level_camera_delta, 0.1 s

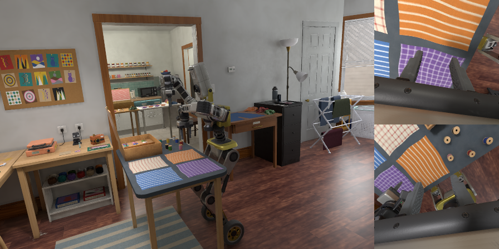R -149 218 1774, 0 100 0, -2 0 100, 50. L -40 440 1595, 0 100 0, 92 0 40, 50. Base. Camera 1416, -2 21 98, 100 7 0

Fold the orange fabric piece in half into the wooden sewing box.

R504519498500515500500 L500505500 B500500500
